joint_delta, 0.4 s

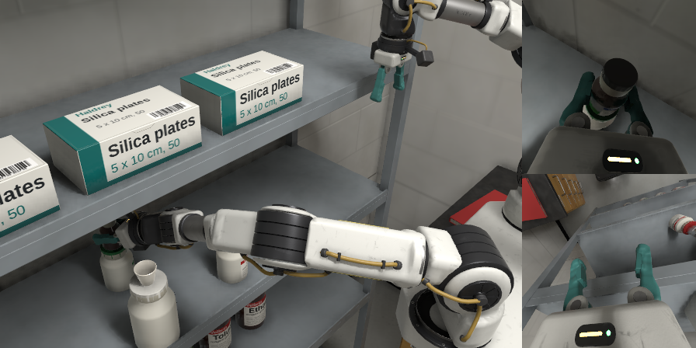R joints 58 49 113 95 134 -104 -129, 401 -110 1464, 0 0 -100, 0 100 0, 72. L joints 45 77 47 65 21 -26 114, 717 425 1200, 86 36 -37, 38 -92 -1, 40. Torso joints 925. Camera -98 764 1889, 59 -59 -55, -70 -71 0

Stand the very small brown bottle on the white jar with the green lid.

R499500500500500500500500 L500501500499500501500518
